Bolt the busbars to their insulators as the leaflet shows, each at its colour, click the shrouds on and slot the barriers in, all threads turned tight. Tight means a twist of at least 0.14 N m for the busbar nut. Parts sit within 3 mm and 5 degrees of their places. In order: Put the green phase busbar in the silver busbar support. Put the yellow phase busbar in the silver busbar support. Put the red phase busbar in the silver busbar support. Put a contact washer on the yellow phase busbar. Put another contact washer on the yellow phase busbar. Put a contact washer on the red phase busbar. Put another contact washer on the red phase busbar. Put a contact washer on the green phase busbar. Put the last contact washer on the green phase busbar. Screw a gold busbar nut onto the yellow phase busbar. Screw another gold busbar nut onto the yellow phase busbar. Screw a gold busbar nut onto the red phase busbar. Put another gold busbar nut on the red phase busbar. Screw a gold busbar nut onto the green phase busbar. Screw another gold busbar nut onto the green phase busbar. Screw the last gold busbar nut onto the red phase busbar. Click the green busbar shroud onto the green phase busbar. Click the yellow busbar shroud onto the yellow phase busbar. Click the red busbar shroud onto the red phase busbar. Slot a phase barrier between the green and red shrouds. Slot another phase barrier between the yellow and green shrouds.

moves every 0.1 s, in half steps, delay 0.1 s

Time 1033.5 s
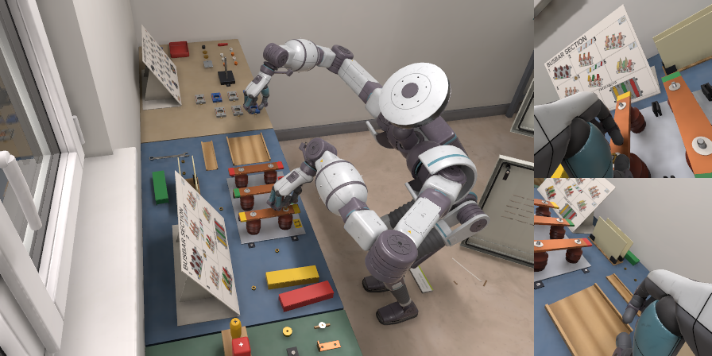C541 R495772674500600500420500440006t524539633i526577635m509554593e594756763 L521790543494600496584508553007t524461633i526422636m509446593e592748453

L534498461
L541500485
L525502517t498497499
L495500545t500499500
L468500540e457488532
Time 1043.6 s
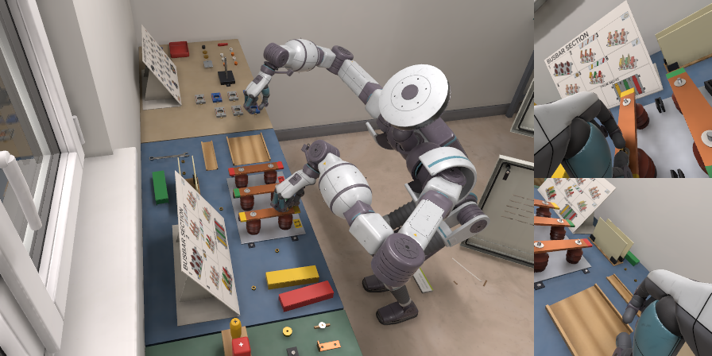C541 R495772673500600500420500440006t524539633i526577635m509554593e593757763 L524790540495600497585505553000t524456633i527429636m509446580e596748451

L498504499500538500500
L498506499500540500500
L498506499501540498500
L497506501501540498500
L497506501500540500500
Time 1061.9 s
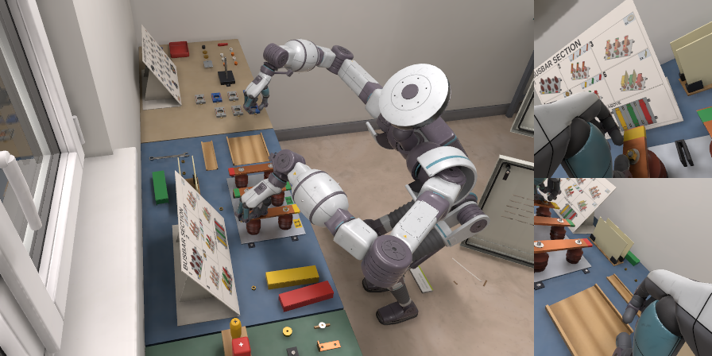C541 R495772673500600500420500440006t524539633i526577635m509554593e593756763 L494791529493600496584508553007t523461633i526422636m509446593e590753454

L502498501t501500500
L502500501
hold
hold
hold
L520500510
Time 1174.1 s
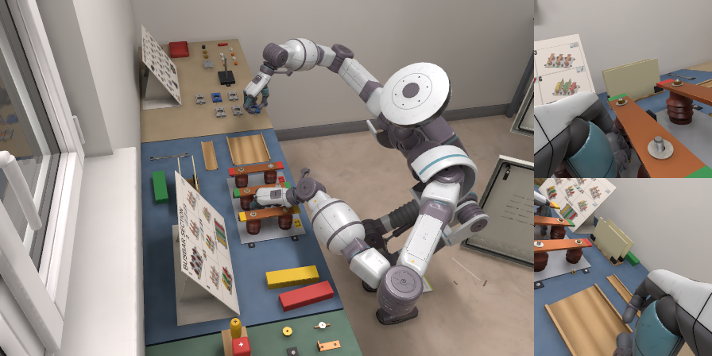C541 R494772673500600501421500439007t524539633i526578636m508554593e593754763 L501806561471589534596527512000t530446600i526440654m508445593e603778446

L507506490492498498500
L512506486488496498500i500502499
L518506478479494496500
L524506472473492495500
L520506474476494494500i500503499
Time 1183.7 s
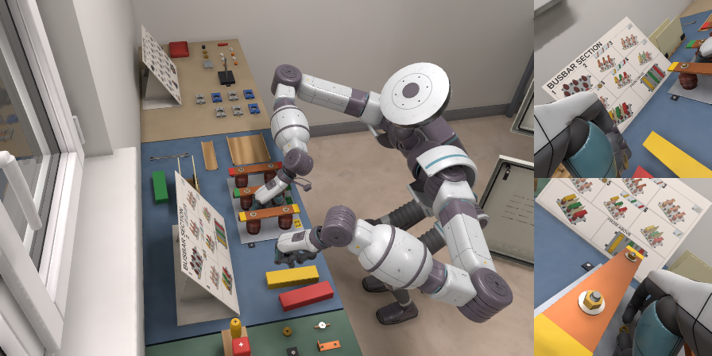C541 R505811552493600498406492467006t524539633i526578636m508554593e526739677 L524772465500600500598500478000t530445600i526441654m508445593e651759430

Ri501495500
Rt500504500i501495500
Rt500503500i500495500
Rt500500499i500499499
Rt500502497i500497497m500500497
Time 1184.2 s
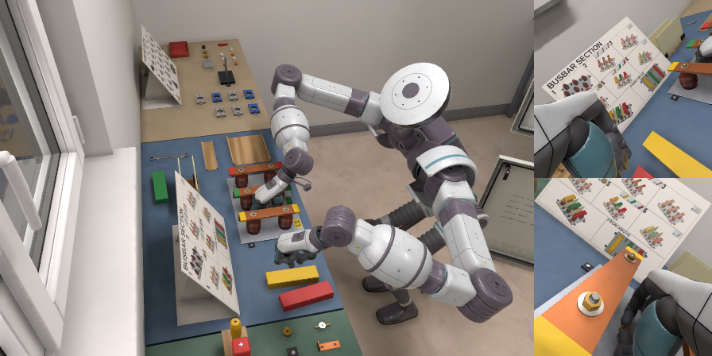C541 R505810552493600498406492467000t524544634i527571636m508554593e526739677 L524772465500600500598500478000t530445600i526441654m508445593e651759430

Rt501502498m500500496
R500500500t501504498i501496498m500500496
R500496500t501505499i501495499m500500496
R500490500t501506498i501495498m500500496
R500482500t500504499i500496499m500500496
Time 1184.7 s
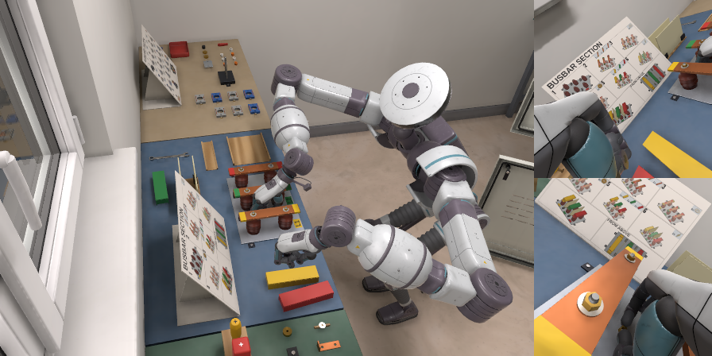C541 R505810552493600498406492467000t524543633i527571635m508554588e526738677 L524772465500600500598500478000t530445600i526441654m508445593e651759430

R500472500t500504498m500500496
R500456500500496500500m501500496
R500440500500492500500i501496498e511470514
R499418502500490500500e516456522
R504402506500486500500e519456528
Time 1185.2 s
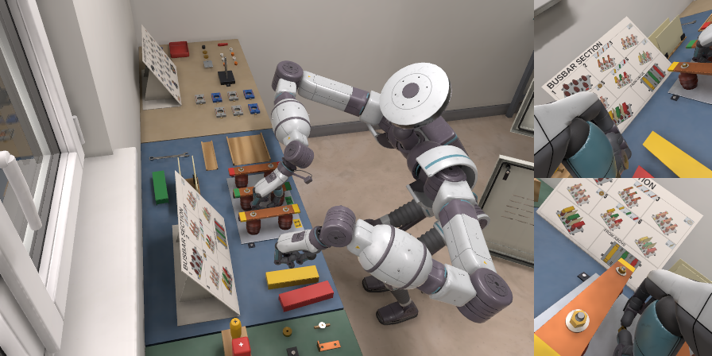C541 R505800552493600498407492464000t524543634i527571636m509554582e527734679 L524772465500600500598500478000t530445600i526441654m508445593e651759430

R515404523500484500500e525460544
R526422545498486499500e529472562
R540460566498486499500m500501499e531490579
R548498577501486498500t501505498i501495497m500501498e529510587
R538518562501490498500t501506497i501494497e522518570
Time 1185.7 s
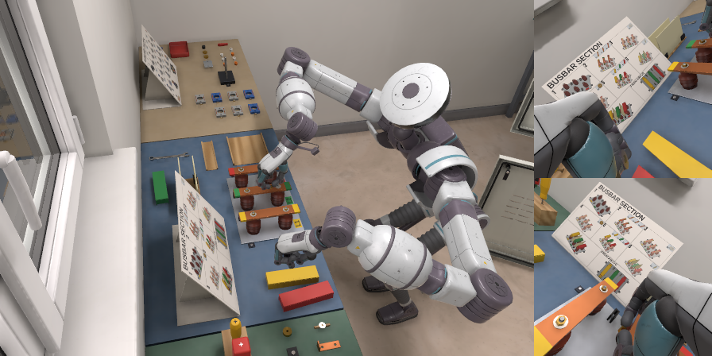C541 R511779561493600496413492452000t524543634i527571636m509555581e534725693 L525772465500600500598500478000t530445600i526441654m508445593e651759430

R522524536501494498500t501507497
R511520514501496498500t501506497m500501499
R504512506t500504498i500496498
hold
Rm500499501
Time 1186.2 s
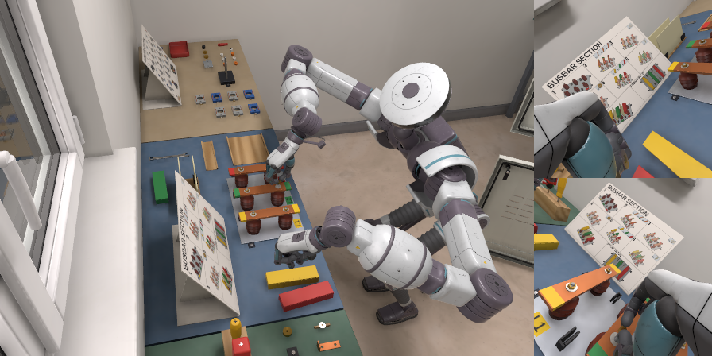C541 R517784570493600496416492447000t524543634i527571636m509556579e538729704 L524772464500600500598500478000t530445600i526441654m508445593e651759430

hold
hold
R498504499
R497508501
R496510503
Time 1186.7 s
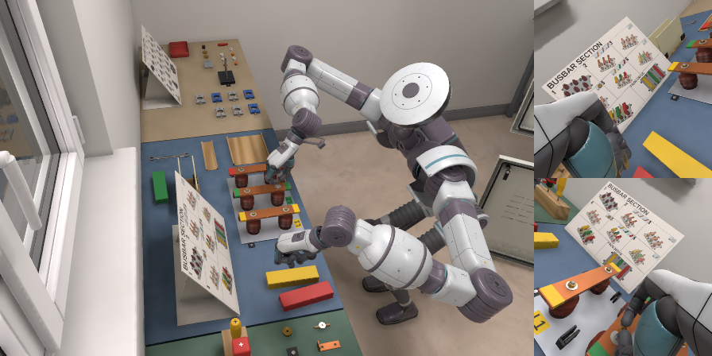C541 R517784571493600496416492447000t524543634i527571636m509555580e538729704 L524772465500600500598500478000t530445600i526441654m508445593e651759430

R497512501
R500512500
R500512500
R500510500
R500510500
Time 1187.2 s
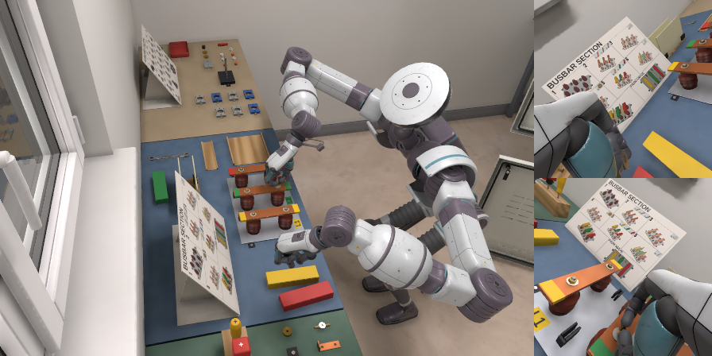C541 R516787571494600496416492447000t524543633i527570636m509555580e537731704 L524772465500600500598500478000t530445600i526441654m508445593e651759430

R500506500
Ri501496498
Rt501505498i501495497
Rt501506498m500500499
Rt501505498
Rt500501499i500498499m500501500
Rt500499500i500501500m500500501
hold
Rt500499500
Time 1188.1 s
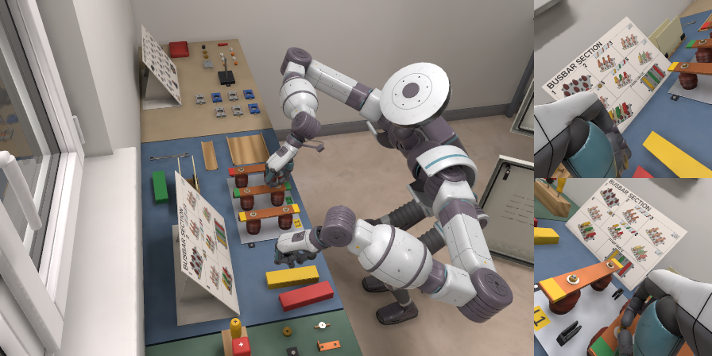C541 R516788571493600496416492447000t524543633i527571636m509555580e537732704 L524772465500600500598500478000t530445600i526441654m508445593e651759430

Rt500498500i500502500
Rt500496500i499504500
Rt500495500i499506500m500499504
Rt500497500m499500507
Rt501500500m499500507
R501500498m500500507
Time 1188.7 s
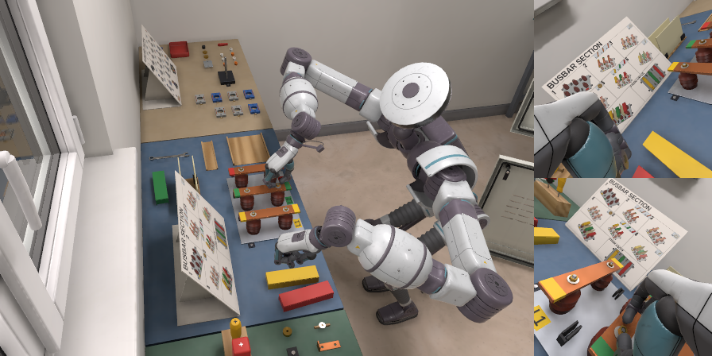C541 R516788571493600496416492447008t524538633i526578636m509555586e537732704 L524772465500600500598500478000t530445600i526441654m508445593e651759430

R505504489m500500505
R514506482m500500504e493492478
R520504488
R520500506
R501500530
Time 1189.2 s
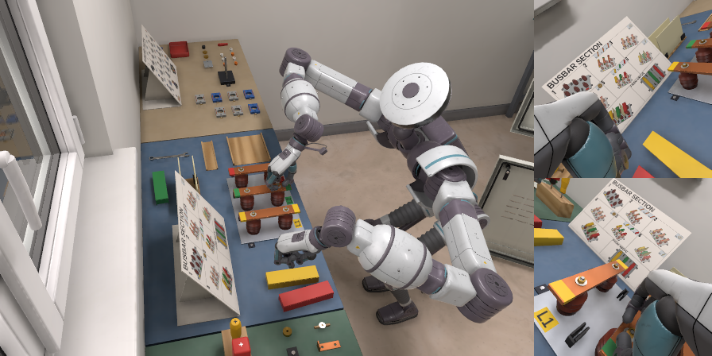C541 R519789569493600496416492447007t525539633i526578636m509554592e536731701 L524772464500600500598500478000t530445600i526441654m508445593e651759430

R475500544
R459500528i500498499e511508526
R461502498e498500495
R487500464e484494465
R518500451e480490451
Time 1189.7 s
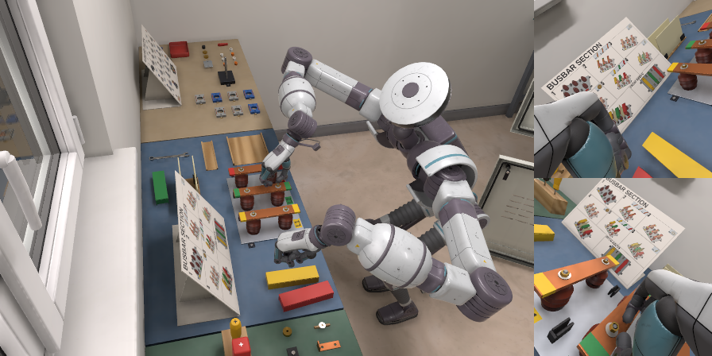C541 R513789573494600496416493447007t525539633i526578636m509554593e538733707 L524772465500600500598500478000t530445600i526441654m508445593e651759430

R539498473t501500500e491486473
R539502502t505504500
R513502531
R481500546t500501500
R460500529
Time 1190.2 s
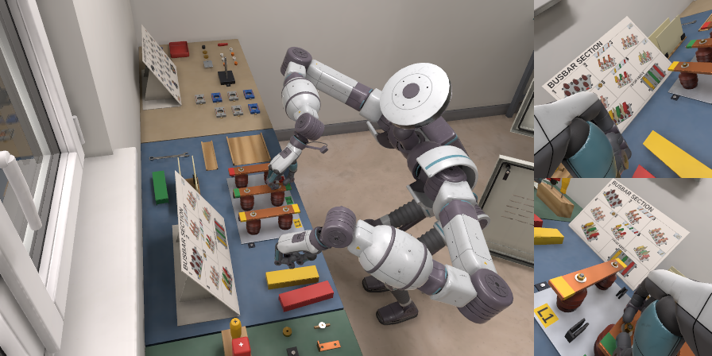C541 R519789572493600496416492447008t525539634i526580636m509554593e537731704 L525772464500600500598500478000t530445600i526441654m508445593e652759430

R461502498i500498499
R487500464e485490463
R518500451e482484452
R541498474t501500500e492484471
R542502501t506504499
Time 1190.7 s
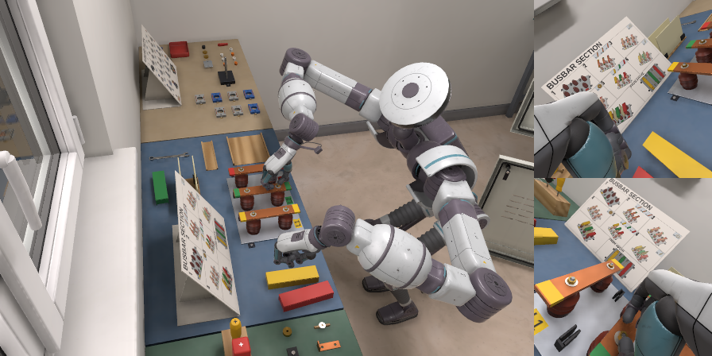C541 R516789568494600496416493447010t521536634i526578635m509554593e536732702 L524772465500600500598500478000t530445600i526441654m508445593e651759430

R511502531
R479500545t500501500
R460500529i500499500
R461500498t499500500e497502496
R489500465e485492468
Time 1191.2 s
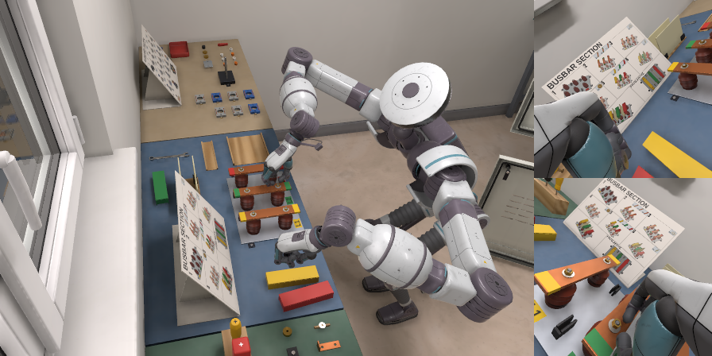C541 R514789574494600496416492447007t524539633i526578635m509554593e538733708 L524772465500600500598500478000t530445600i526441654m508445593e651759430

R520500452e482486452
R539500473e490490475
R539502502t506503500e502496501
R513502531t502502500e514502530
R481500546e520510549
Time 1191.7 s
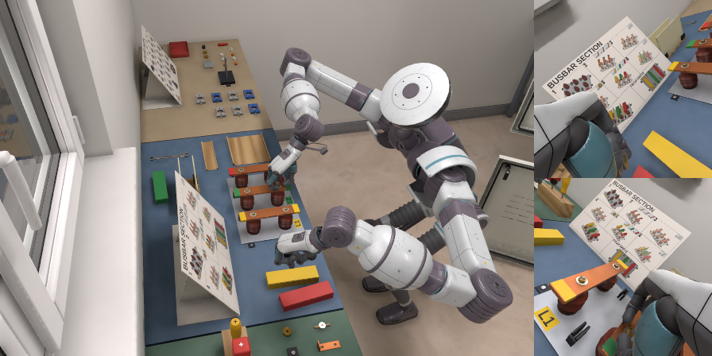C541 R520789569493600496416492447007t524538633i526578635m509554593e536731702 L525772464500600500598500478000t530445600i526441654m508445593e651759430

R460500529e510512528
R461502498i500498499e496506494
R487502464e484494465
R518500451
R541498474
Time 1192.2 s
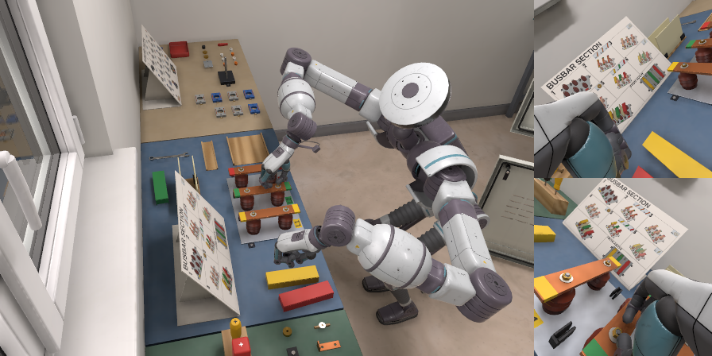C541 R513789570494600496416493447009t520536634i526578635m509554593e537732705 L524772465500600500598500478000t530445600i526441654m508445593e651759430

R542500501
R511502531t502502499
R479500545e522504545
R460502529i500499500
R461500498t499500500
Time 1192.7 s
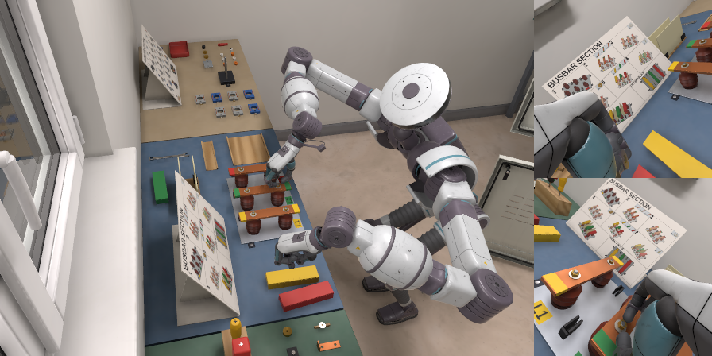C541 R516789574493600496416492447007t525539633i526578635m509554593e538732706 L525772464500600500598500478000t530445600i526441654m508445593e652759430

R489500465
R517500450
R519500463
Rt507504499
Rt505505498
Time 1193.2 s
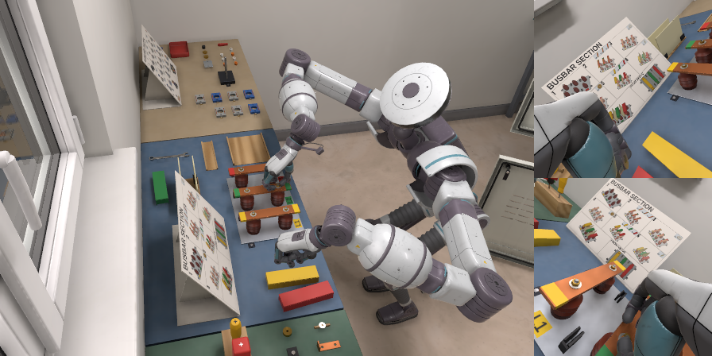C541 R516789567493600496416492447011t522535635i526578635m509554593e535732701 L525772465500600500598500478000t530445600i526441654m508445593e651759430

R496502498t504505498
R501500503t501504499
R520500510t500503499e505494507
R532500521e511490517
R513500536t498499500
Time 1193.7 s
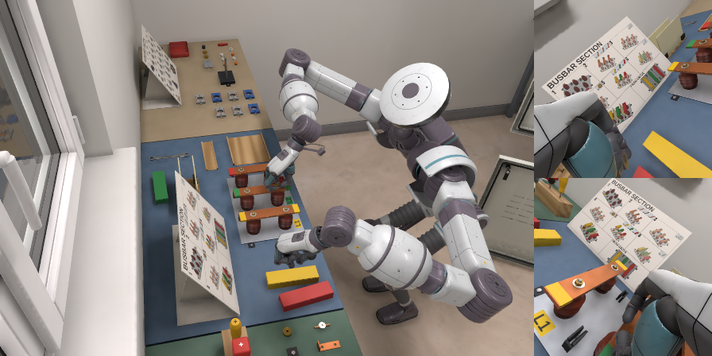C541 R518789568493600496416492447005t526541632i526578635m509554593e535732701 L524772465500600500598500478000t530445600i526441654m508445593e651759430

R482500545t498498501
R459502526
R459502497i500498499
R487500464e485490463
R520498452e483482451
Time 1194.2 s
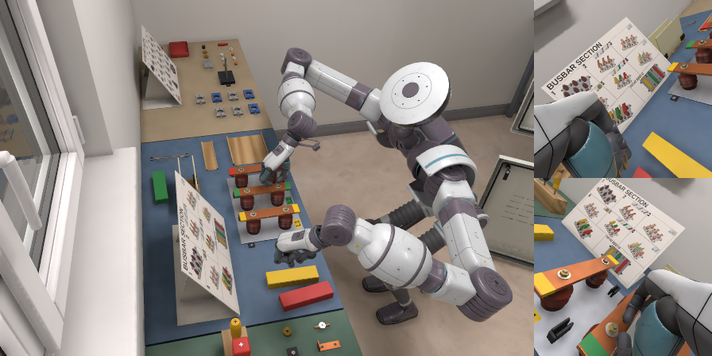C541 R512789573494600496415493447007t524539633i526578635m509554593e538734707 L524772465500600500598500478000t530445600i526441654m508445593e651759430

R541498474e492484471
R542500501t506504499
R513502531t502502499
R481500546
R459500528i500499500
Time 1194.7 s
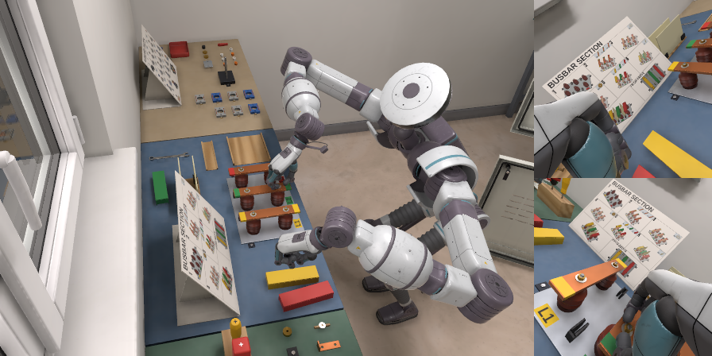C541 R519789572493600496416492447008t525539633i526580636m509554593e537731704 L525772464500600500598500478000t530445600i526441654m508445593e652759430

R459502497t499500500
R489502465e485492468
R520500452e483482451
R539496473e491486473
R542498501t506504499e503492499
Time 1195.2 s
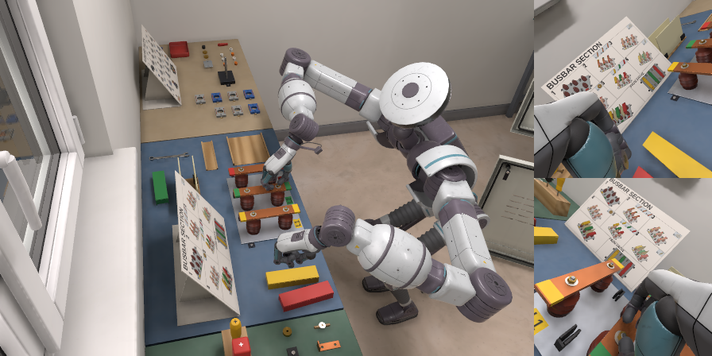C541 R516789568494600496416493447010t520536634i526578635m509554593e536732702 L524772465500600500598500478000t530445600i526441654m508445593e651759430

R513502531e515500528
R481502546t501500500
R460500529
R459500497
R487500464
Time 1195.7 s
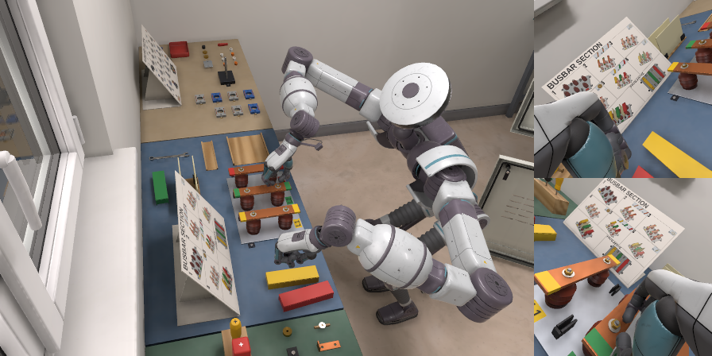C541 R514789574493600496416492447007t525539633i526578636m509554593e538733708 L524772465500600500598500478000t530445600i526441654m508445593e651759430

R520502452e481488454
R541500472e491484473
R543500500t506504499e502492501
R513500531e514504530
R479500545t500501500e520510549
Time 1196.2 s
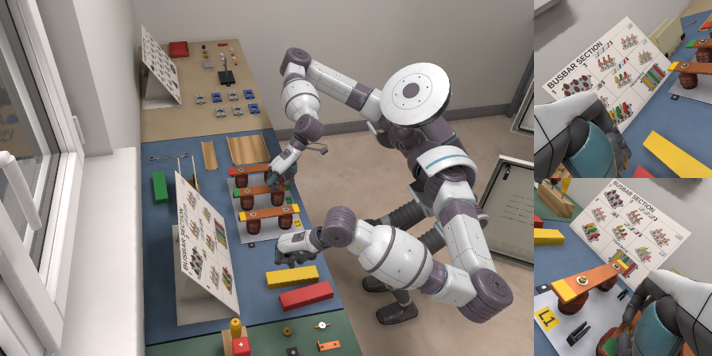C541 R520789569493600496416492447007t525539633i526578635m509554593e536731702 L525772464500600500598500478000t530445600i526441654m508445593e651759430

R459500528e511508526
R461500498
R489500465
R520500452
R539500473
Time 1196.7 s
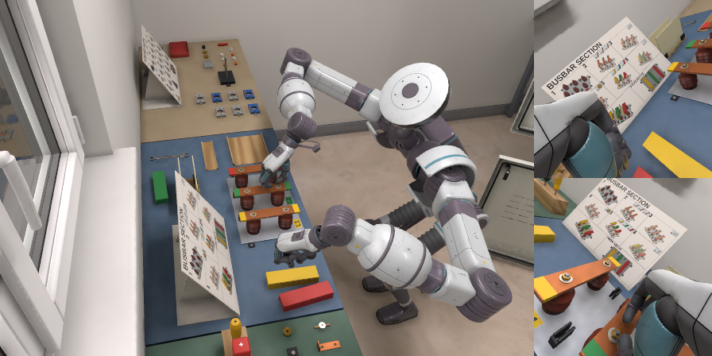C541 R513789571494600496416493447010t519536634i526578636m509554593e537733705 L524772465500600500598500478000t530445600i526441654m508445593e651759430

R543500500t507504499e502492501
R513502531t502502499e516496531
R481500546
R460500529t499500500
R459502497
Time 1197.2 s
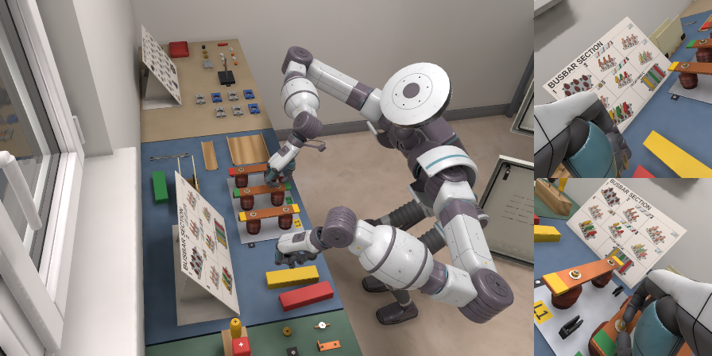C541 R517789574493600496416492447007t525539633i526578636m509554593e538732706 L525772464500600500598500478000t530445600i526441654m508445593e652759430

R487502464
R518500451e482486457
R528498472e491486473
R528498494e500492496
R521498504501500498500t512502500
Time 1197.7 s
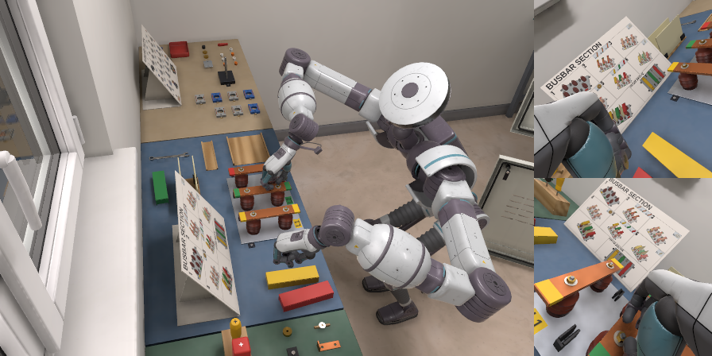C541 R515789570494600496416493447008t514538633i526578636m509554593e536732702 L524772465500600500597500478000t530445600i526441654m508445593e651759430

R505498507504502497500t510502500
R495500509t503500500
R495502506501500498500t499499500
R498500504
hold
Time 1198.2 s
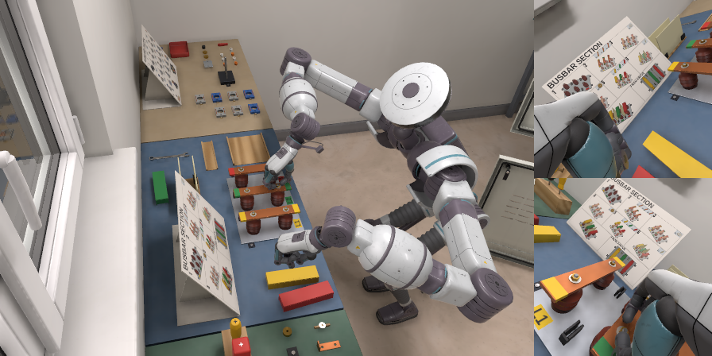C541 R516789571495600497416495447007t525539633i526578635m509554593e536731703 L524772465500600500598500478000t530445600i526441654m508445593e652759430

Rt499500500
hold
Rt500502500i500498500
Rt500505500i500495500
hold
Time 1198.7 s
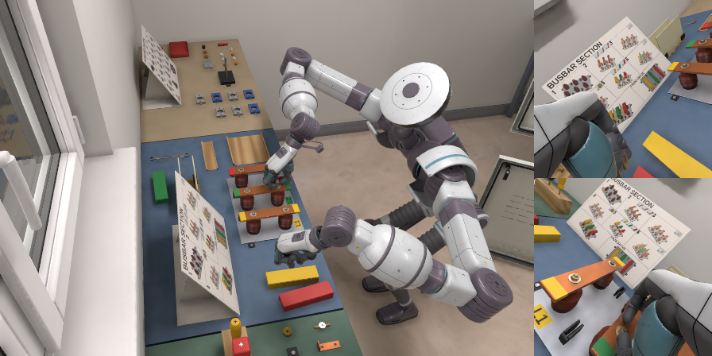C541 R517789571495600497415495447006t524540633i526577636m509554593e537731703 L524772465500600500598500478000t530445600i526441654m508445593e651759430

R500500500i501495500
Rt500498500i501495500
Ri501495500
Rt500499500i500499500
Rt501507497i501494496m500500499
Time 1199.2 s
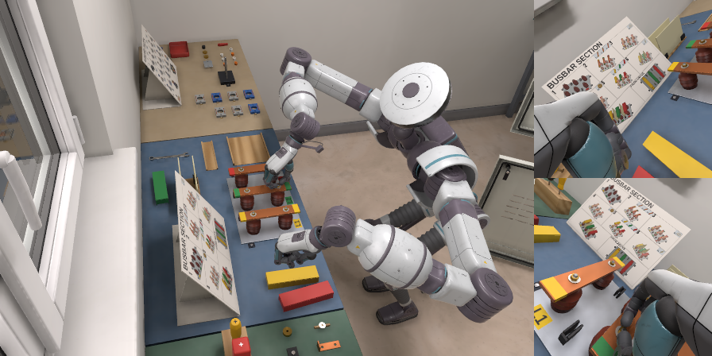C541 R516789571495600497415495447001t524541633i527570636m509554593e536731703 L524772465500600500598500478000t530445600i526441654m508445593e651759430

Rt502516493i503487491m500500496
Rt503523487i504479485
Rt503525485i504477483m500500496
Rt503526485i503475483m500500496
Rm500500496
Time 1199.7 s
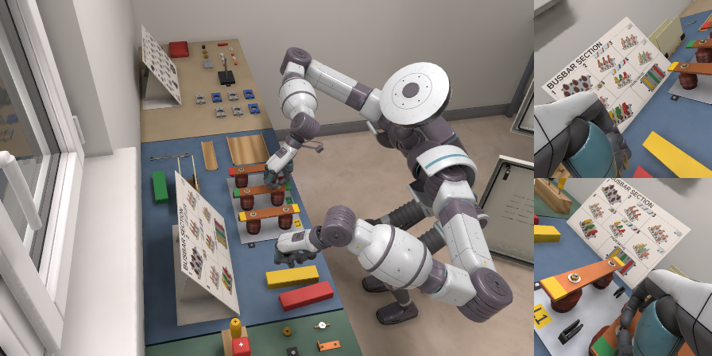C541 R516789571495600497416495447000t525543633i528571636m509555588e537731703 L524772465500600500598500478000t530445600i526441654m508445593e651759430

Rm500500496
Rm500500496
hold
R500504500i506475481m500500496
R500504500500504500500
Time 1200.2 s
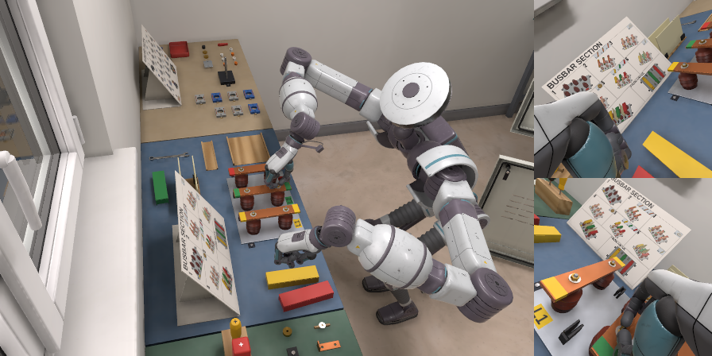C541 R517789571495600497416495446000t525543634i527571637m509555582e537731703 L524772465500600500598500478000t530445600i526441654m508445593e651759430

R500504500500518500500
R500504500500532500500
R500504500500538500500e490480459
R501504498500540500500
R501504498502540501500
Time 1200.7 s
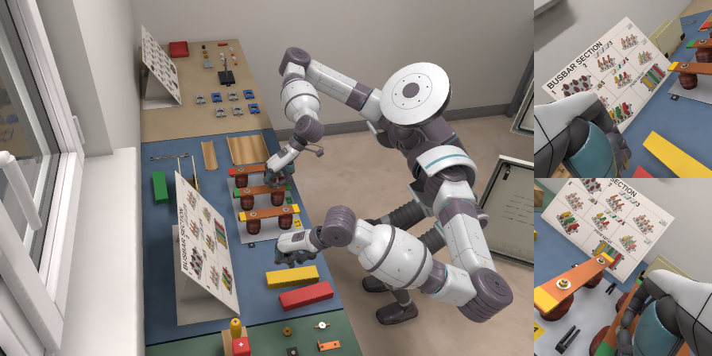C541 R517789571495600498406495467000t525543634i527571637m509555579e535729698 L525772465500600500598500478000t530445600i526441654m508445593e651759430

R500504500503540499500e490474450
R500506500501540498500
R500506500500540500500
R500506500502540501500
R500506500502540501500e492482446
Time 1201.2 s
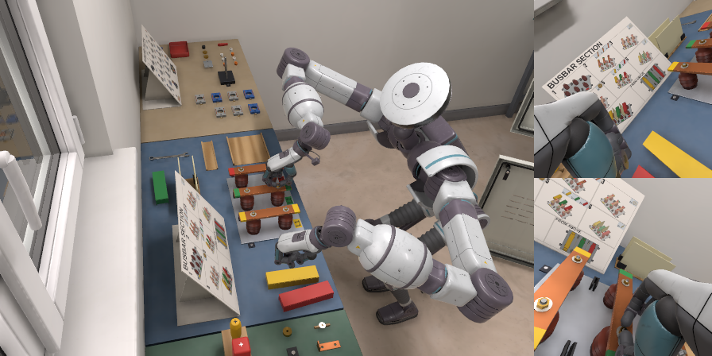C541 R517789571495600499400495502000t522543634i527571637m509555579e532724687 L525772465500600500598500478000t530445600i526441654m508445593e651759430

R500506500502540501500
R498506499502540501500
R498506499503540499500
R498506499501540498500e494494450
R499506497500540500500e501480451
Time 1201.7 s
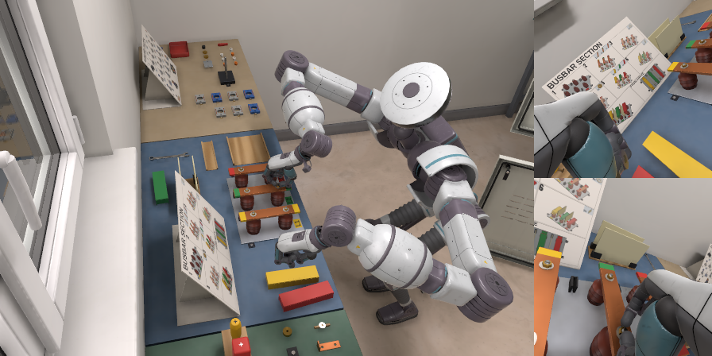C541 R517789571495600502407495537000t520544633i527571636m509555579e530722674 L525772465500600500598500478000t530445600i526441654m508445593e651759430

R499504497502540501500e509462448
R499504497503540499500e509466448
R499504497502538501500t510526484i505475483m500501499
R499504497502524501500
hold
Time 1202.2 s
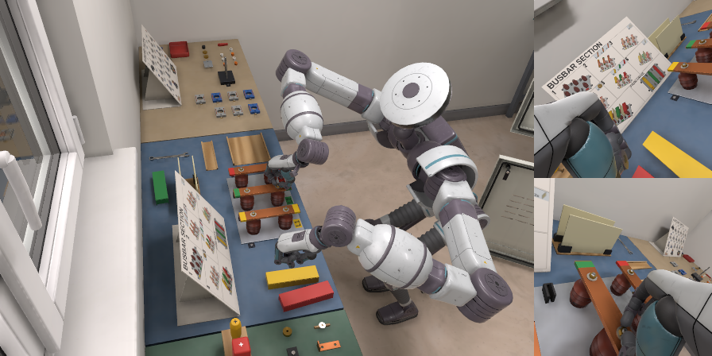C541 R518789571496600503426495567000t518544633i528570636m509555578e531715663 L525772465500600500598500478000t530445600i526441654m508445593e651759430

hold
hold
R497504496500514500500e508480480
R497504496500530500500t512526484i504476483e515464467
R498504495500536500500e510474463
